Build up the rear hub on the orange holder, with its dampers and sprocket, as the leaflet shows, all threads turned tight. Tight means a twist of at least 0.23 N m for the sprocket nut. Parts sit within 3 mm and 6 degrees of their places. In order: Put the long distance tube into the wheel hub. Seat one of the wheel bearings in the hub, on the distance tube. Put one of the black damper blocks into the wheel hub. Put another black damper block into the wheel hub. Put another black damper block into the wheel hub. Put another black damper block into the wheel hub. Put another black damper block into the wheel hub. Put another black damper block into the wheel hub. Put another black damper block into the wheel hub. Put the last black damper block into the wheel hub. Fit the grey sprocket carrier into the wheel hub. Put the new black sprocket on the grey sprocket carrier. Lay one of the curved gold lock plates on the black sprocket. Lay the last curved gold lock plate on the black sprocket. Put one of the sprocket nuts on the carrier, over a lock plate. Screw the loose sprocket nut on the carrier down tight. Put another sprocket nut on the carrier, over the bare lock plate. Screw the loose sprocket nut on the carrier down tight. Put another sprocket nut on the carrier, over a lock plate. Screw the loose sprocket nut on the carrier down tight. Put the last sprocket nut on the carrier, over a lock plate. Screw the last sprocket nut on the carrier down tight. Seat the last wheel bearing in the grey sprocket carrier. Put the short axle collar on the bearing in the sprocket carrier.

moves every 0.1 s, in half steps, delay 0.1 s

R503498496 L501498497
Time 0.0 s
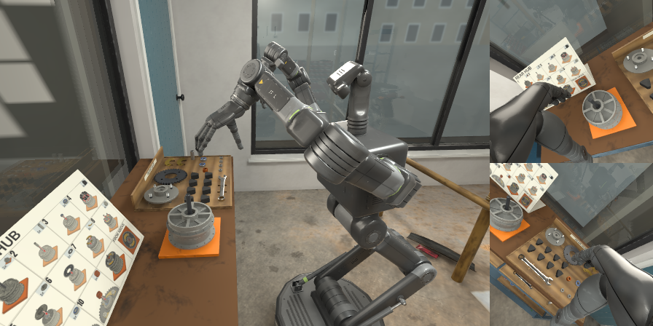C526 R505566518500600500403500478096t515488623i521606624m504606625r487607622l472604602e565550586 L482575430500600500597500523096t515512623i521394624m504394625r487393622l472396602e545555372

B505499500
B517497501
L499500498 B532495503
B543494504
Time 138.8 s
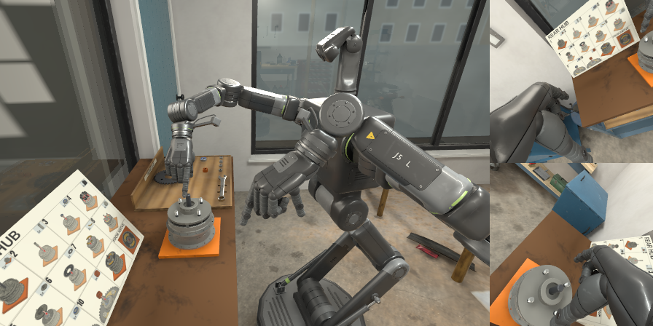C526 R456603429499600501502501400072t515488623i515606623m506543575r490540566l479539559e482553525 L512581357500600501597500522072t515512623i515394624m506457574r490460568l478461560e596570330

B505477451
B505471440
B505467432
B505467431
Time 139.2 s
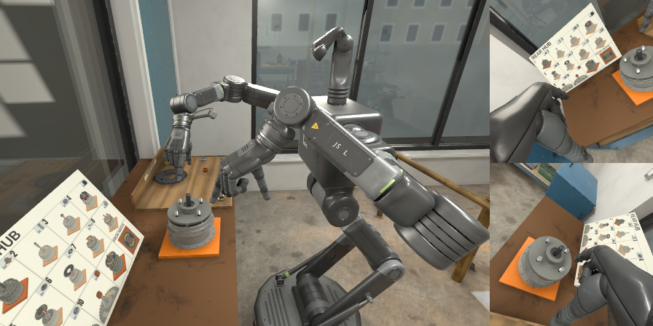C526 R446603461499600501486501401072t515488623i515606623m506543575r490540566l479539559e489553551 L490581381500600500600500506072t515512623i515394624m506457574r490460566l479461560e569570339

B505470436
B504474446
B503481461
B502490479
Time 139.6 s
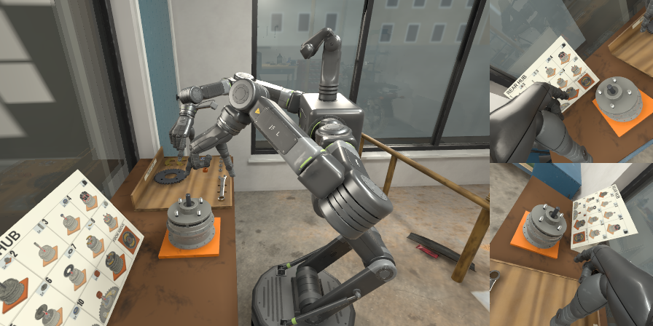C526 R444603492499600501471501404072t515488623i515606623m506543575r490540566l479539559e499553573 L475580407500600500600500491072t515512623i515394624m506457574r490460566l479461560e546570353

hold
R501498493500500500500
R502498495
hold
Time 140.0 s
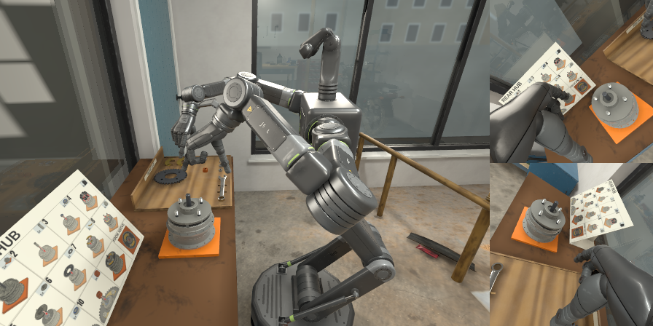C526 R444603493499600501470501405072t515488623i515606623m506543575r490540566l479539559e500553575 L474581407500600501599500489072t515512623i515394624m506457574r490460566l479461560e544570354

hold
R501498506
R501500506t500504501i500489502 L500498509t500495501i500504501
R498502510t500510501i500483502 L496502520t500490502i500510502
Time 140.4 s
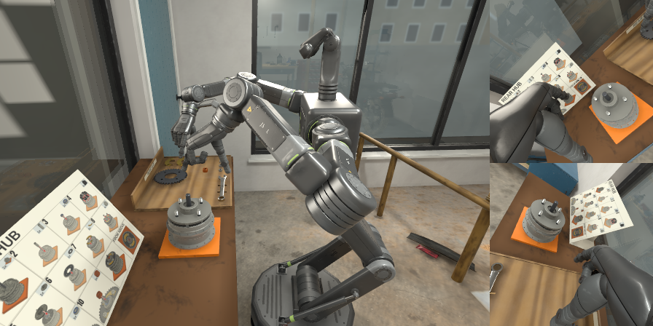C526 R443603494499600501470501405069t515489623i515603624m506543575r490540566l479539559e500553575 L473581408500600500599500489070t515511623i515396624m506457574r490460566l479461560e543570354

R493506521500504500500t500511501i500484501 L487508545t500488501i500511501
R486510534499510498500t500512500i500488500 L475514580502498499500t500487500i500513500
R480514548498516496500t500511500i500488500 L466518607504496500500t500490500i500511500
R473518558497522495500t500512500i500495500 L462522624506494499500t500489500i500512500
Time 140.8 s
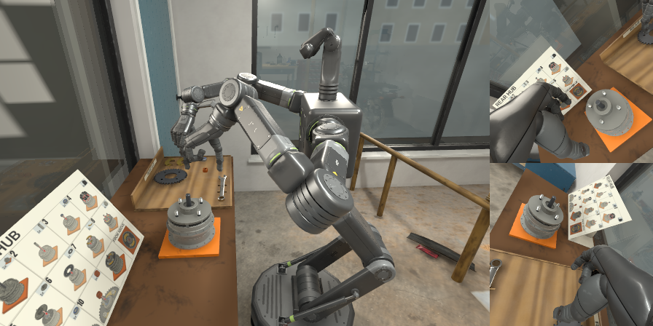C526 R441605499501600500464501407044t515504624i515583625m506543575r490540566l479539559e501555578 L469584421500600502600500491046t515495625i515412625m506457574r490460566l479461560e529572359

R472522565496530493500t500512500i500495500 L460524630508492498500i500506500
R471524571496540493500t500504500i500495500m500500499e515502530 L461524627509492500500t500494500i500505500m500500499l500500499e393508576
R470526573494546492500t500499500i500498500e518496531 L463524626509492500500t500501500i500501500m500499500l500501500
R469524576494548492500t500502500i500499500 L463522626510492502500t500498500i500504500m500500501
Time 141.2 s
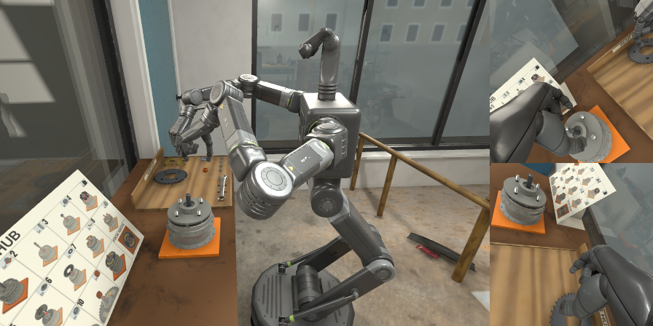C526 R434610513506600497442501419033t515513625i515577625m506543574r490540566l479539559e504556584 L460589447501600508600499496035t515488625i515420625m506456574r490460566l479461559e506574374

R469526576494546492500t500508499i501492499 L459528624509492500500t500497500m500500501
R467526577492546493500t500501500i500499500m500500501 L452536618509490500500
R467528577492546493500t500501500i500502500 L443548609510490502500i500503500m500500499l500499500
R470526578491546496500 L436558599512492501500t501489498i501512498m500500497r500500498l500499498
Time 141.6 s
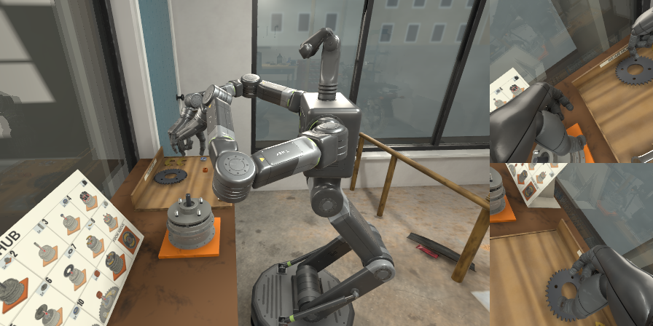C526 R427616528509599489419501442029t515516624i515575625m506543574r490540566l479539559e507558590 L450596471501599514600499502030t515485625i515423625m506456575r490460566l479461560e491578394

R470526573491546496500e511504517 L432564592512492501500t500498500i500502500m500500499r500501500l500499500
R470528573491548496500e509502513 L429568590510492502500i499496500m500500501r500500501
R469532567492546497500e506504508 L430568587510492502500i499493501l500500501
R469538567490548498500e504510507 L427570586510492502500
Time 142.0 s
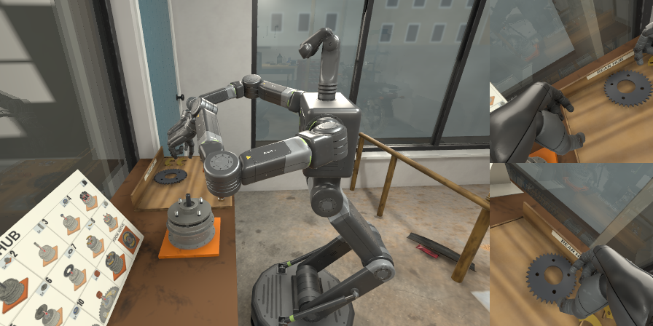C526 R421622542507598479404501471029t515516624i515577625m506543575r490540566l479539559e509559593 L435610490500598520600498508027t515483625i515424625m506456574r490460566l478460560e485585410

R471544557490544498500e496514500 L428572583510490502500
R473550536493538499500 L429574581511490504500t500501500
R477556516496528500500 L433582567511492504500
R482552505496522500500 L443596538508494503500
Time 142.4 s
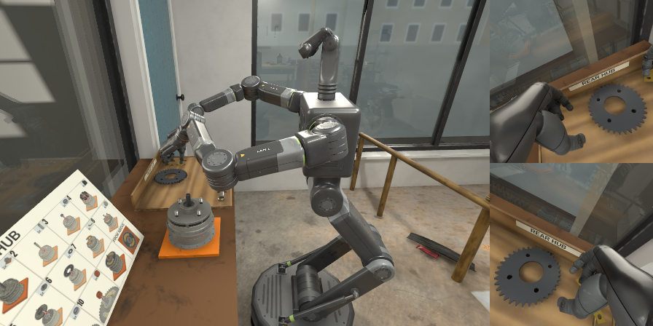C526 R414633551502596472400501497029t515516624i515577625m506543575r490540566l479539559e508562592 L421625507499596527599498513029t515484625i515423626m506456574r490460566l478461560e483592427

R487540500496514502500 L455590514e507534532
R491528496498508501500 L472568498
R496518496 L486538494
L496516491
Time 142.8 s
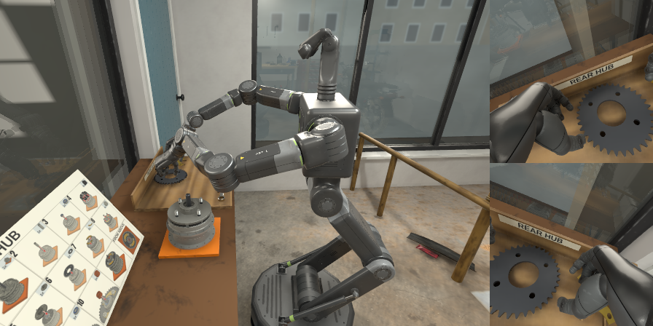C526 R412640551500595470400501504029t515516624i515577625m506543575r490540566l479539559e506566590 L414639510498596528599498515029t515484625i515423626m506456574r490460566l478461560e484597432

hold
R502498499
L501498497
Rt500503500i504503500m500496499r500496499l501497499
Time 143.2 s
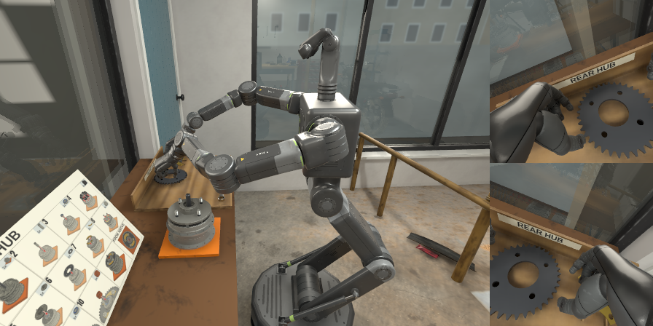C526 R412640551500596470400501504029t515516624i515577625m506543575r490540566l479539559e505566589 L414640509497596528599499515029t515484625i515423626m506456574r490460566l478461560e484598432

hold
Rt500503500i504502500m500496499r500496499l501498500
Ri503501500m500496499r500497500l501498501
R504496498m500496498r500497501l501499502
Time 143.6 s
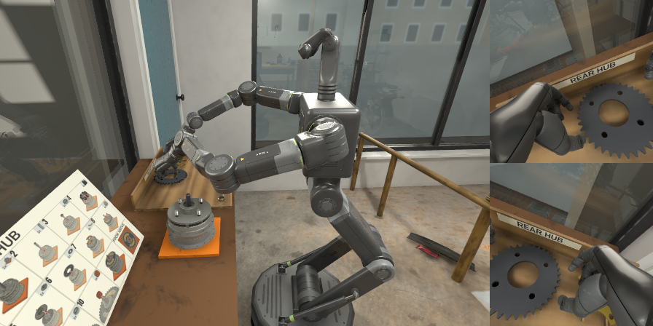C526 R412640551500596470400501504025t515519624i520580625m506538574r491535565l480536559e505566589 L414640509497596528599498515029t515484625i515423626m506456574r490460566l478461560e484598432

Rr500498502l501499502
Rl501499502
Rl501499502
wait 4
R502498495
hold
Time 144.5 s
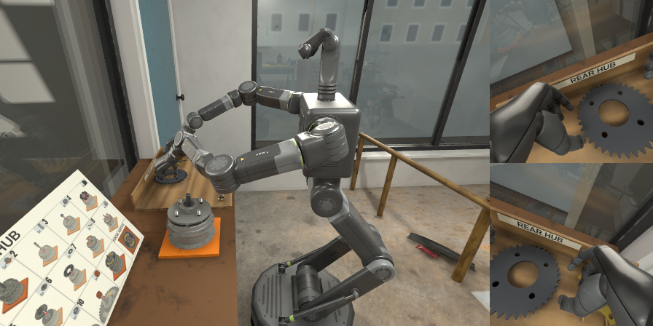C526 R412640551500596470400501504024t515520624i521581625m506535572r491533568l480534561e505566589 L414640509497596528599498515029t515484625i515423626m506456574r490460566l478461560e484598432

hold
R503496496
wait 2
Lt500496500i504497500m499505499r500504499l502503499
hold
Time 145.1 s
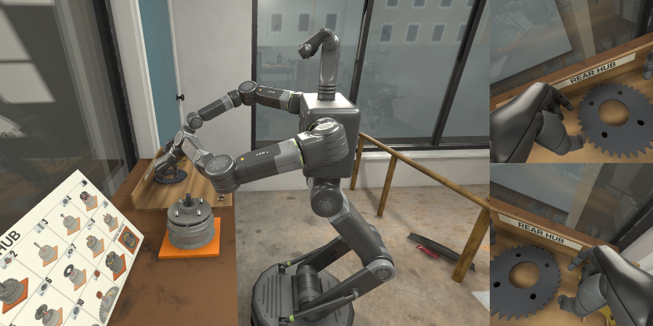C526 R412640550500596470400501504024t515520624i521581625m506535572r491533568l480534561e505566589 L414640509497596528599498515028t515483625i516422626m506458574r490461566l479461560e484598432

Li504498500m500504499r500504499
Li503499500m500504498r500503500l501502501
Lr500503501
Ll501501502
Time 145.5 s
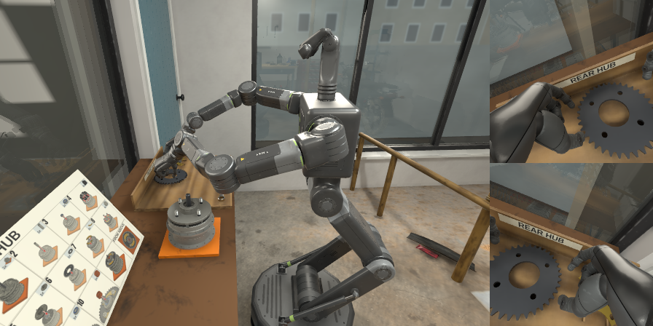C526 R412640550500596470400501504024t515520624i521581625m506535572r491533568l480534561e505566589 L414640509497596528599498515023t515480625i521420626m506464572r490466566l480465560e484598432

Lr500502501l501501502
hold
hold
Ll501500501
hold
L504496498
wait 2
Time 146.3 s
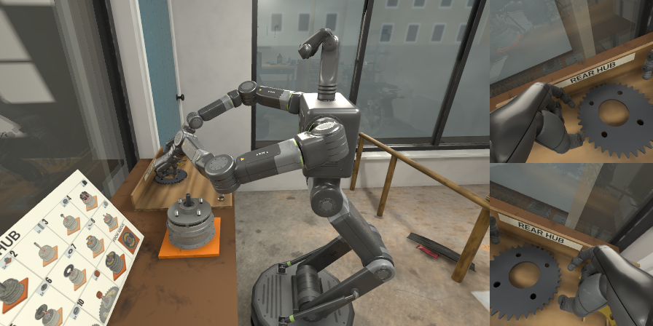C526 R412640550500596470400501504024t515520624i521581625m506535572r491533568l480534561e505566589 L414640509497596528599498515023t515480625i521420626m506464572r491467568l480466562e484598432

hold
R503506496 L502506495
R503518496 L501518493
R502532495 L500534491
R499540494503502501500e490522485 L500542491503500501500
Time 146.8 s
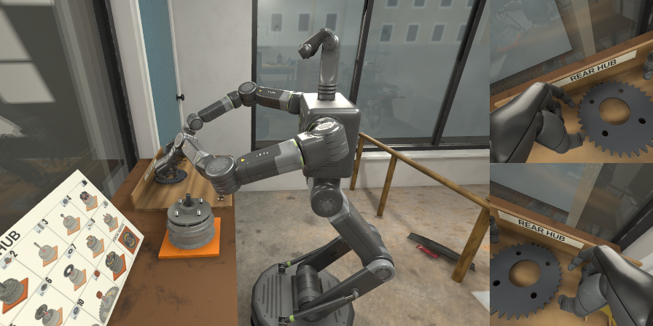C526 R412644550500596470400501504024t515520624i521581625m506535572r491533568l480534561e505568589 L414644508497596528599498515023t515480625i521420626m506464572r491467568l480466562e485599432

R502538495e490518485 L501538493
R502526495e491512487 L502528495
R504512498500500500500 L503514496
L504504498
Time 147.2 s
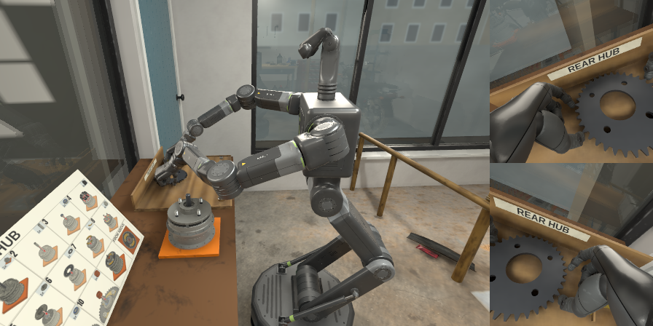C526 R411650549500596471400501505024t515520624i521581625m506535572r491533568l480534561e503571586 L414650507497596529599499515023t515480625i521420626m506464572r491467568l480466562e486602431

hold
Lt499501499
Rt499500500 Lt498502499
R502498495 L501500502
R504498489t499500500 L501498506t498502500
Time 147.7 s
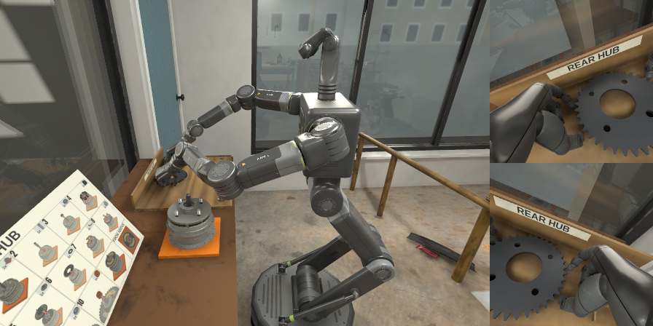C526 R411650549500596471400501505024t515520624i521581625m506535572r491533568l480534561e503571586 L414650508497596529599499515024t514481624i521420626m506464572r491467568l480466562e486603431

R504498485t499500500 L502498513
R503498483 L501498515t501501501
R503498483t501500500 L501498515t503499501
R504498480t502500500i500499500 L502500517t506497501
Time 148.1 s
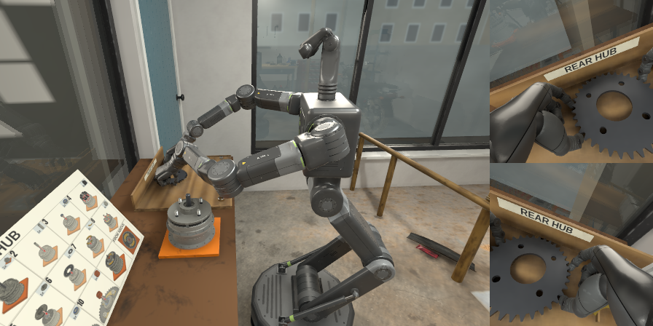C526 R412650547500596472400501505024t513520624i520581625m506535572r491533568l480534561e503570585 L413650509497596529599498515025t512482624i520420625m506464572r491467568l480466562e486602434

R503498479t505500500 L503500519t508495501i502500500
R502500477t507500500i502498500 L504500521t511493500i504500499
R502500477t511501500i504496500 L505500522t514491499i504501499
R503500474t514501500 L504500525t516491499
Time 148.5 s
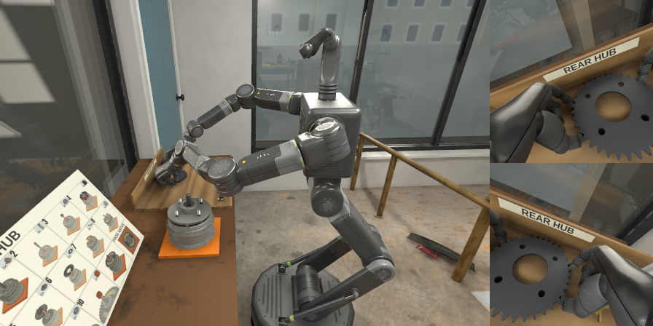C526 R412650547499596472400501506024t512520624i519581625m506535572r491533568l480534561e502569585 L413650510498596528599498516024t512481625i520418625m506464572r491467568l480466562e486602435

Rt516502500i503495501 L504500525504502503500t518492499i504503501
R503498470t517503500i503494501 Lt518494498i503505501
L506500526
Lt518495498i503505501
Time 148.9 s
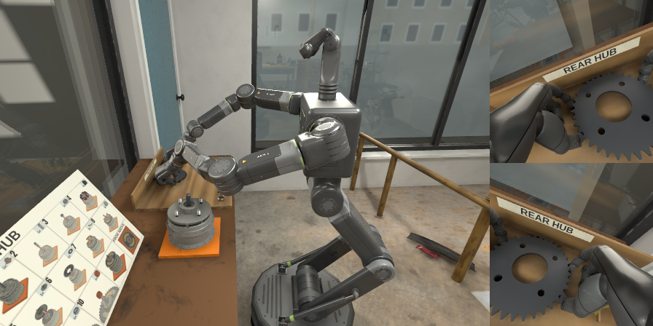C526 R412650547499596473400501506024t514520624i519581626m506535572r491533568l480534561e502569585 L413650510497596527599498516024t513481624i521419625m506464572r491467568l480466562e486602436

R503496470 L508496525t516496499i503505501
R503492470 L508492525
R503484470 L509484527
R504476469 L509474527
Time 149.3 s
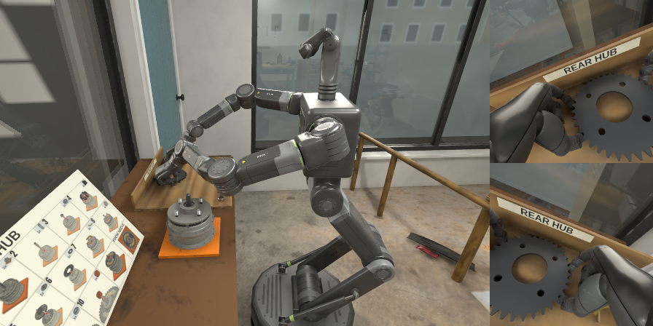C526 R412650547499596473400501506024t514520624i519581626m506535572r491533568l480534561e502569585 L413650510497596527599499517024t513481624i521419626m506464572r491467568l480466562e486602435

R504472469 L509470527
R504474469 L511468526
R504478469 L511474526
hold
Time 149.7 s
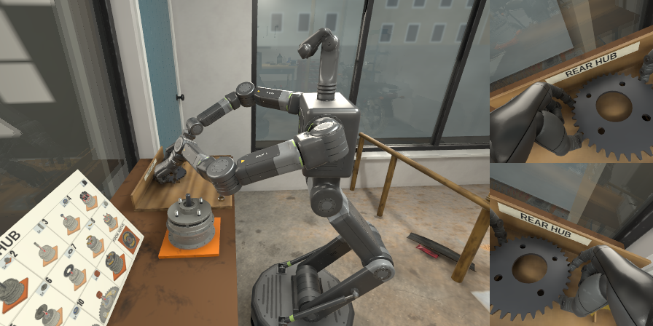C526 R412646547500596473400501506024t514520624i519581626m506535572r491533568l480534561e503566586 L413647510497596527599499517024t513480624i521419626m506464572r491467568l480466562e485601435

L508486525
L508486525
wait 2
R504486469 L508480525
R504478469 L508472525505504502500
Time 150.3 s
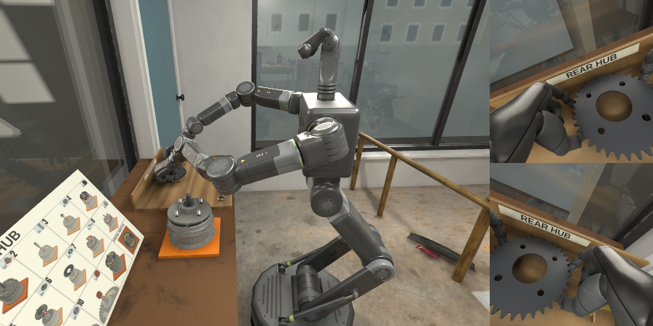C526 R412646547500596473400501506024t514520624i519581626m506535572r491533568l480534561e503566586 L413647510497596527599498517024t513480624i521419626m506464572r491467568l480466562e485600435

R504464469496500502500 L506458526505506502500
R511452468496504502500 L506448526505510502500
R517442467496508502500 L510436524505514502500
R523438466496510500500 L513430522505518502500
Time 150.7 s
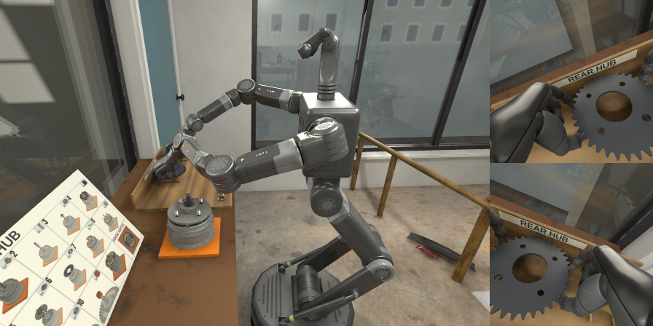C526 R412640548499596473400501509024t514520624i519581626m506535572r491533568l480534561e505560587 L412641510498596527599499514024t513480624i521419626m506464572r491467568l480466562e484598434

R529436465495512503500 L518430522505520502500
R536436464495514503500 L523432524505520502500
R540438464496514502500 L530436523505520502500
R543440465496514502500 L534438523505520502500
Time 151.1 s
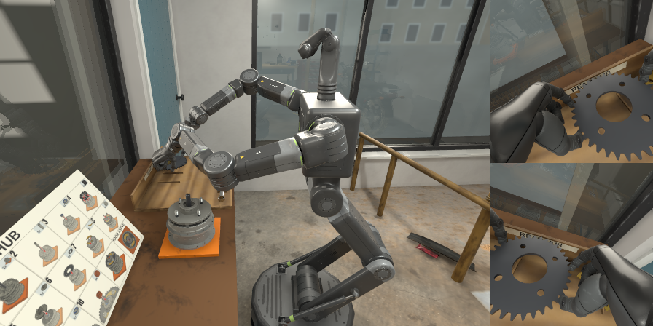C526 R418629547495596473402500520024t514520624i519581626m506535572r491533568l480534561e509547588 L414629509500596527600499503024t513480624i521419626m506464572r491467568l480466562e483593430

R543442465496512502500 L538438521505520502500
R545442464495512503500 L540440522505520502500
R546444463495514503500 L540442522507522501500
R546442463496514502500 L540442522506522499500
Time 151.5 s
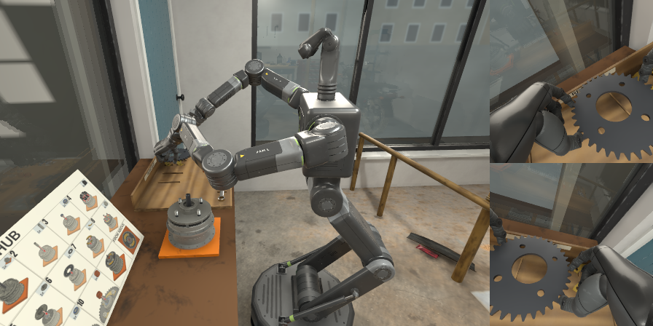C526 R427620545492596474405500530024t514520624i519581626m506535572r491533568l480534561e515539591 L419620508502596527600500492024t513480623i521418626m506464572r491467568l480466562e483591426

R545442464496514502500 L540440522504522500500
R541440466496512502500 L540442522504520500500
R537444468496508502500t502500500i502500499 L540446522504518500500
R531448469497506504500t503500500i504502499 L540452522504514500500
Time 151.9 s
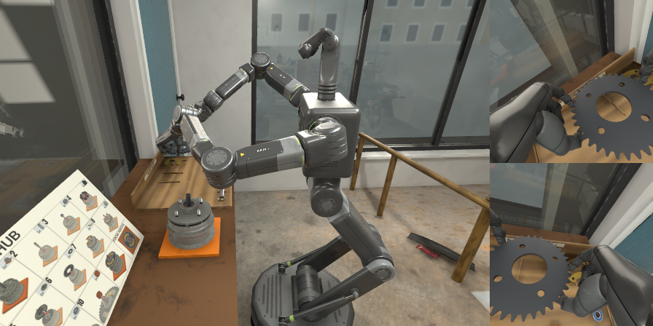C526 R435610544489596475409500541024t513520624i519581626m506535572r491533568l480534561e521532592 L424610508505596527598500481024t513480623i521418626m506464572r491467568l480466562e482587423

R522460473t506500500i504502499 L535462520
R514472475t514498500i504497499 L527472518t505495499i501499499
R506482477t517497501i504491500 L519482520504506500500i501497499
R502488477496496502500t517496501i504490500 Li502497499
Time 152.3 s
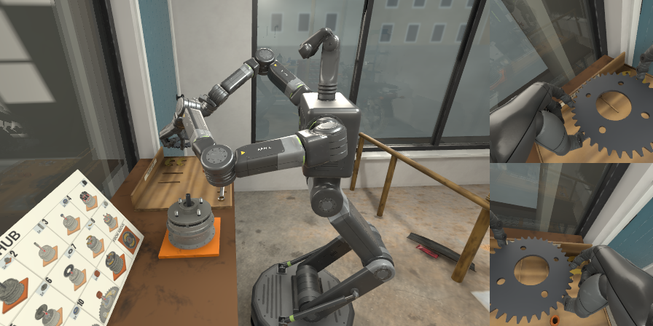C526 R440605543487596476410499544025t510521623i518585624m506535572r491533568l480534561e523529593 L428605508506596527598500478023t512479623i519416626m506464572r491467568l480466562e482585422

Lt510498500i504502499
Lt515499501i504508500
R499490480 Lt516498500
B498503504
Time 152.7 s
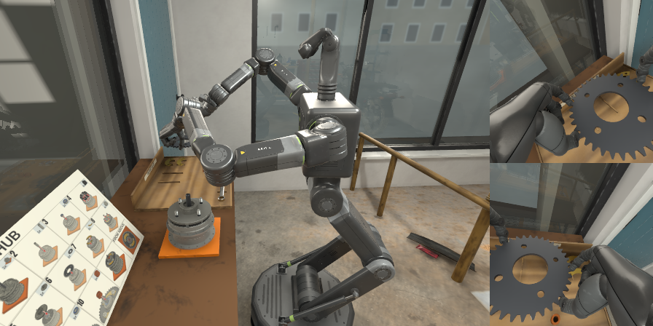C526 R440605543487596476410499544026t513517624i518581624m506535572r491533568l480534561e523529593 L427605508506596527598500478022t509477623i519415625m506464572r491467568l480466562e482585422

B494511515
B488522532
B481532548
B475540561
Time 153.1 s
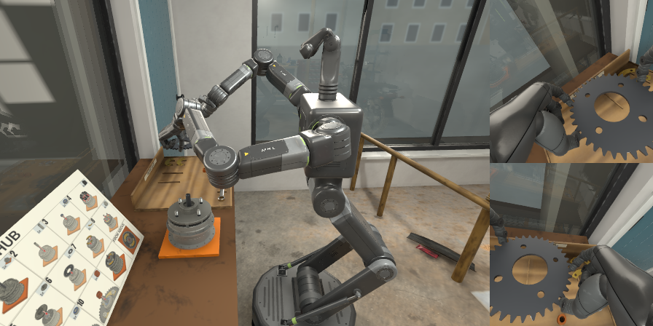C526 R439606530489596474408500539026t513517624i518581625m506535572r491533568l480534561e519529580 L429605495505596527599500483022t510477622i519416625m506464572r491467568l480466562e491585406

B472546568
B471548571
B471548571
B473542565
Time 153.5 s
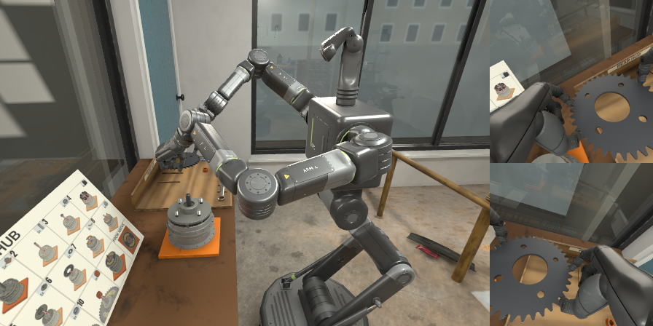C526 R445605481494596473402499520026t513517624i518581625m506535572r491533568l480534561e512529548 L441605445499596528600500503022t510477622i519416625m506464572r491467568l480466562e520585372

B477536555
B483527542
B491517525
hold
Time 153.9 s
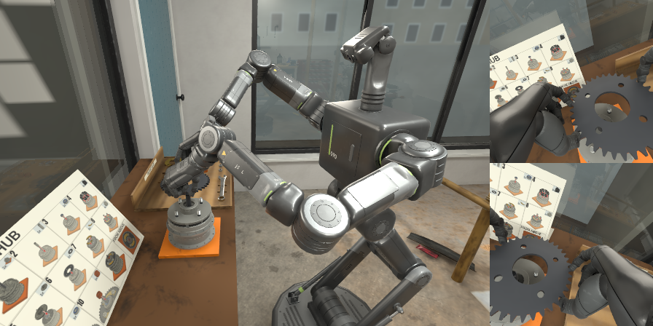C526 R455604448498596473400499505026t513517624i518581625m506535572r491533568l480534561e511530527 L457604411495596528598500518022t510477622i519416625m506464572r491467568l480466562e541585354

hold
hold
hold
hold
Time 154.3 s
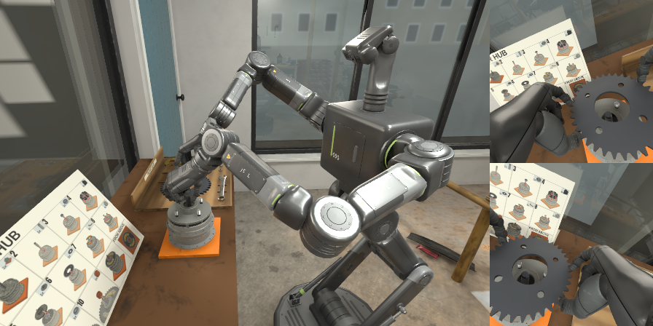C526 R454606448499596472400500505026t513517624i518581625m506535572r491533568l480534561e511530527 L456605412495596527598500518022t510477622i519416625m506464572r491467568l480466562e541585354

hold
hold
hold
hold
